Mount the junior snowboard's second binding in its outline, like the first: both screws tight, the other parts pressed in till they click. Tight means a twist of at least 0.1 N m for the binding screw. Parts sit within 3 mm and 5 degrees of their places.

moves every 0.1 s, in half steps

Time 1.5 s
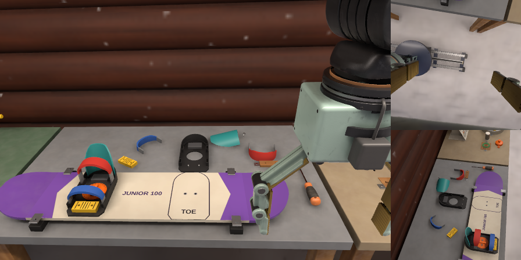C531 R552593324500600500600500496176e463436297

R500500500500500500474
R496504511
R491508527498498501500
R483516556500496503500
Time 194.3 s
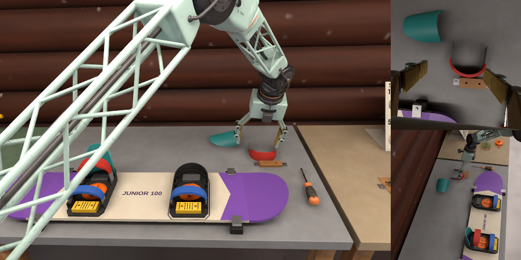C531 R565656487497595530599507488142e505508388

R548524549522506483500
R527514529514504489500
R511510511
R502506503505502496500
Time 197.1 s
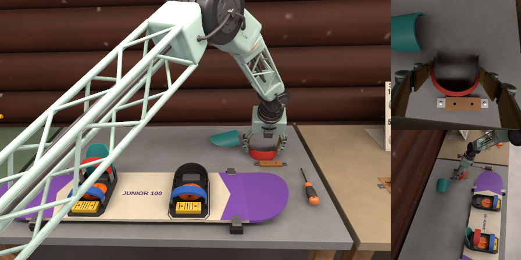C531 R572670494506591540599500485116e508517392

R501460512
R500448503
R499448498
R499460498
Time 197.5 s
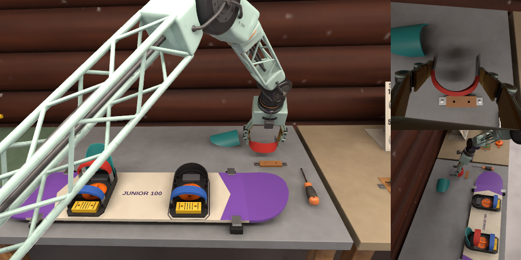C531 R572660495507591540599499485116e506512390

R498480501
hold
R501502502
hold
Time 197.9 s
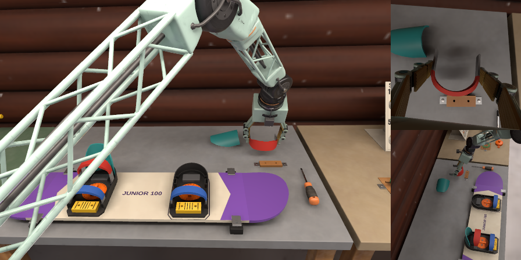C531 R572659495506591540599500485116e505511390

hold
hold
R487494490498498504500
R471486479493496508500
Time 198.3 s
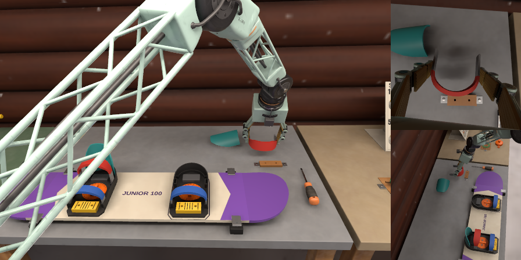C531 R571658494505592540599501486116e505510390

R449474463484494512500
R434468453476492518500
R417462440466490521500
R404460430460490523500
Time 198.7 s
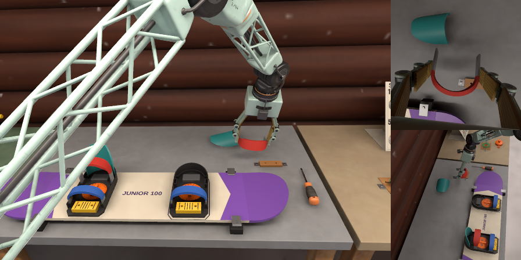C531 R556652484493597525599510490116e501504388

R397462425453490521500
R396464421449490519500
R395470422442490517500
R395472422437490513500
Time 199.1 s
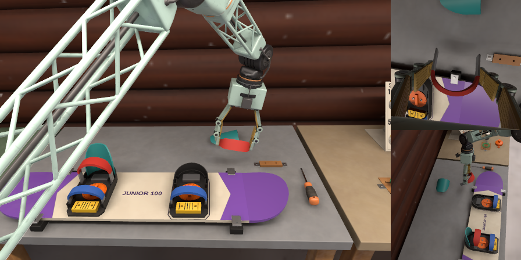C531 R535645468482598492598517491116e493500392

R396474423433490508500
R393478423430490503500
R396482423427488500500
R400484425426488496500
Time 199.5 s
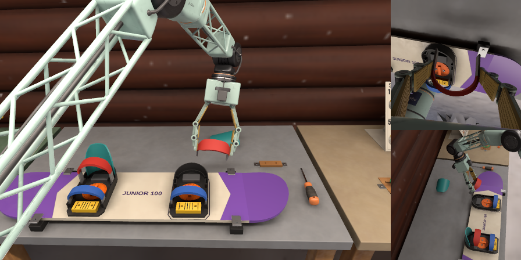C531 R514640452484585450599513491116e481506404

R407488431426490492500
R413494436429490489500
R427506448437492490500
R446518459450492490500
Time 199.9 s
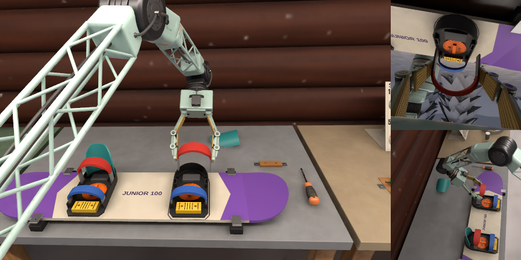C531 R498640440494558419600502494116e468520418

R470536477469496496500
R488544491486500498500
R500532500
hold
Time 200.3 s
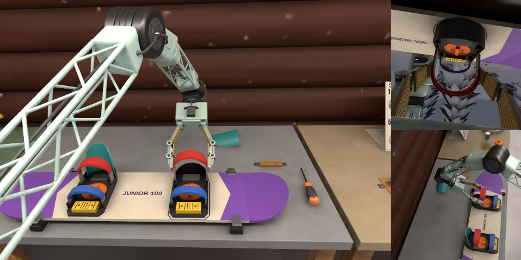C531 R495647438496549413600500495116e466533425

hold
hold
R497508500
R497516500
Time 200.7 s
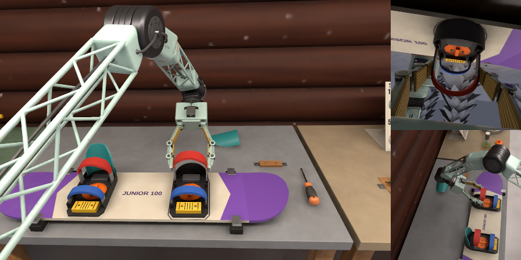C531 R495647438496550413600500495116e466532424

R497522500
R498522501
R500520500
R500518500
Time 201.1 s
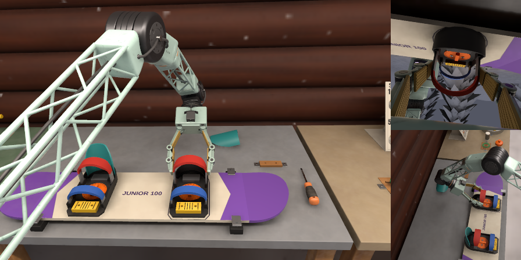C531 R495652438496549413600500495116e466535426

R500512500
hold
hold
R500500500
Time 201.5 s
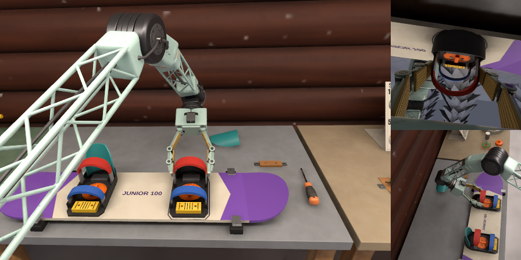C531 R495653438496550413600499495116e466536426

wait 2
R500504500
R500508497
R500512497
R499514496
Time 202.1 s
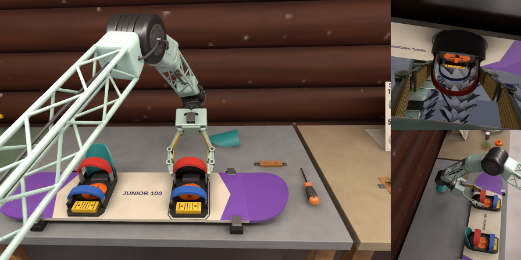C531 R495653438496550413600500495116e466537426

R499518496
R500520493
hold
hold
R499514496
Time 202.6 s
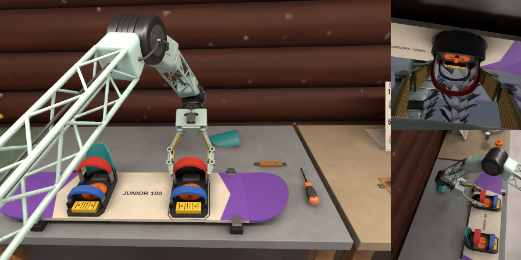C531 R495654438496549413600500495116e466537426

R499506498
R499502498
R500496500
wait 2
R498496501503500500515
hold
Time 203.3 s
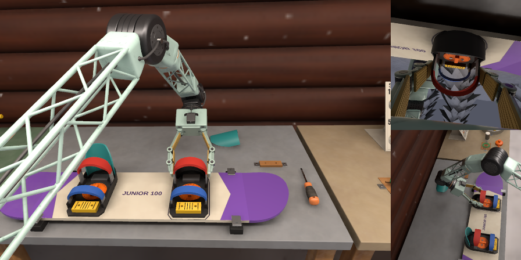C531 R495654438496549413600500495116e466537426

hold
hold
hold
R502500499500500500500
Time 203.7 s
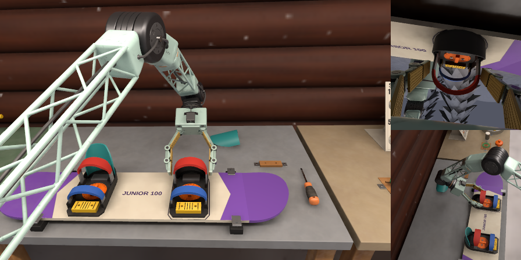C531 R495653438496550414600500495131e466536426

R502490499
R500472500
R502446506502496499504
R507424515503490498500
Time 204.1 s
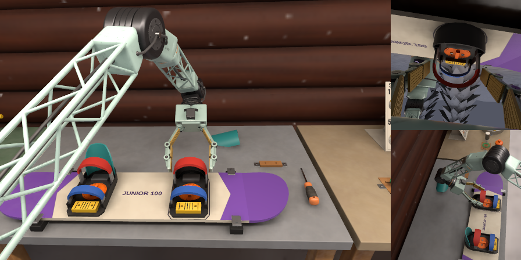C531 R495647439497550414600500496131e465532425

R520430540507478492500
R542462574511458489500
R553496603513442485500
R559510616509434483500
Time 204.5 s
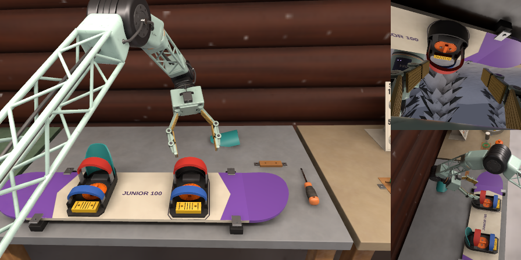C531 R502638452520556420598493520135e456526425

R561516619507430482500
R562520621503428485500
R562524621499428486500
R561526622496428485500
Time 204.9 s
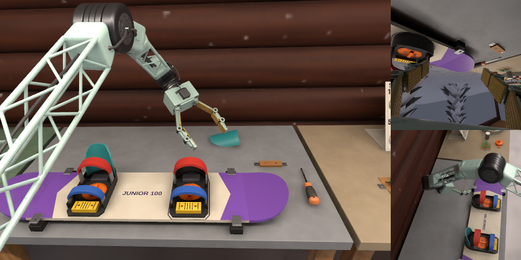C531 R515641476557554439578485560135e445532431

R561532622492430486500
R558532619489432486500
R560540618486434485500
R559542616485434487500
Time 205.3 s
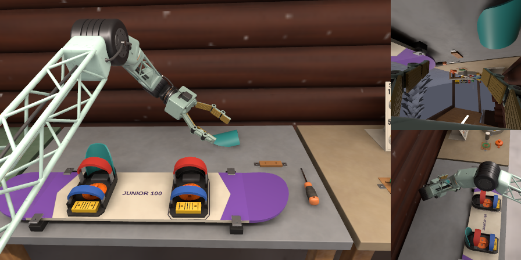C531 R527647500582544464545488589135e440542435

R553540608483440488500
R545538594484448489500
R534532574488458491500
R526526553492468493500
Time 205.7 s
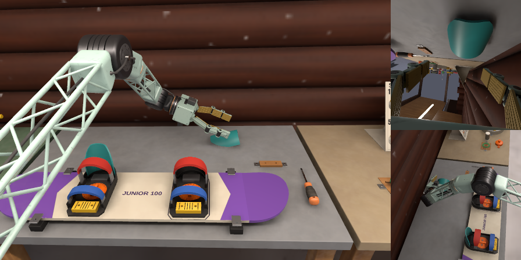C531 R536655519593536488514498599135e441551438

R516516533498478497500
R507510515499486498500
R502504503
hold
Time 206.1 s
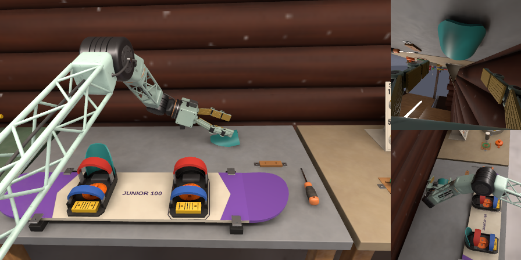C531 R538656523594534496504500600135e442552438

hold
hold
R502520499501500502500
R502542499
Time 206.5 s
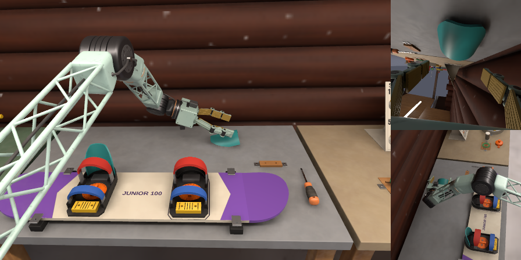C531 R538657523594534497504499600135e442552438

R502564499500500503500
R500568500500500503500
R500554500
R500538500
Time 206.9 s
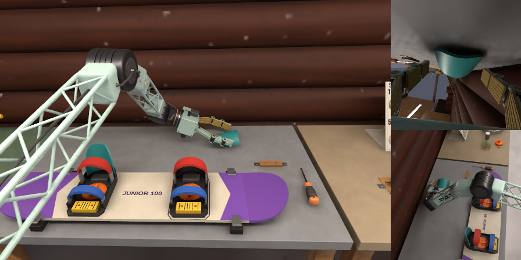C531 R538670523593536496504500600135e443562439

R500516500
R500506500
hold
R500500500501500502463
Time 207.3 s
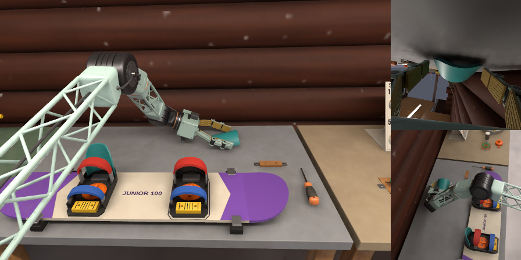C531 R538672523593536497504499600135e443563440

hold
hold
hold
hold
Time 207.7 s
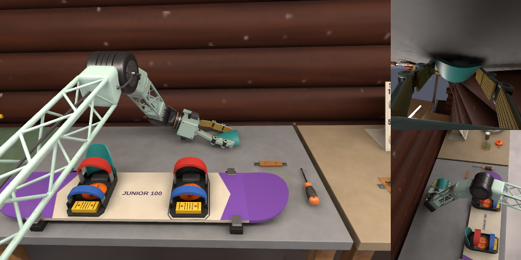C531 R538672523593536497504499600109e443563440

hold
R500498500
R500488500
R500474500
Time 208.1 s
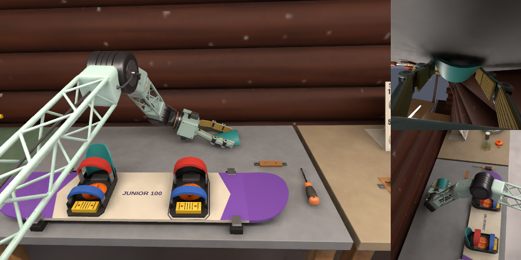C531 R538672523593536497504499600108e443562440

R499456498
R500446500
R500450500
R502464499
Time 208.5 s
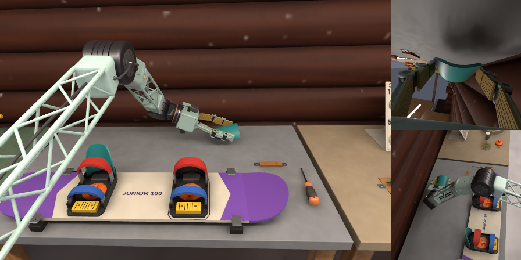C531 R538662523593537497503499600108e443554438

R502482499
R500494500
hold
hold
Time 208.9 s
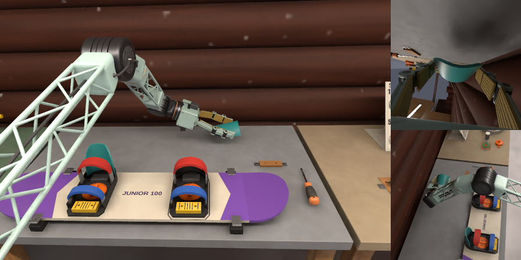C531 R538660523593536497504499600108e443552438

R495496494508506501500
R492492486520512503500
R487484477532522503500
R484480469544530504500
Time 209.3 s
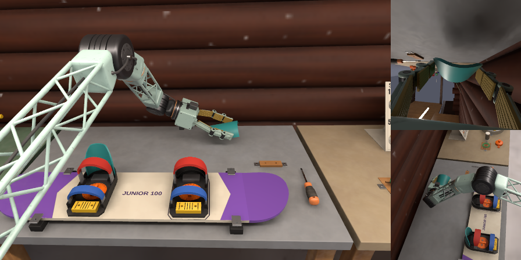C531 R537658520593538495511486598108e442550437

R479478463550536507500
R477478460554540504500
R477478460554544504500
R477480460552546503500
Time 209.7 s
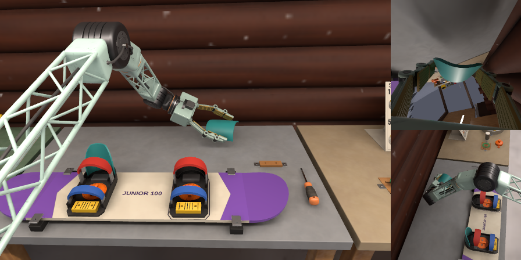C531 R532654512589544487536452580108e441541435

R477480460552546503500
R477480460551546501500
R477480460550548500500
R477480460550550500500
